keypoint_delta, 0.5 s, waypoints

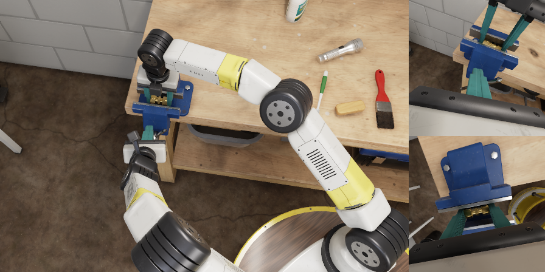R -135 1148 645, -7 100 1, 99 7 -15, 51. L -161 1155 542, -2 60 80, 100 0 2, 0. Camera 1261, 0 91 41, 100 0 0

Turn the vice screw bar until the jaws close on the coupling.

R500499500510501498490500501 L541515493501499500501499500
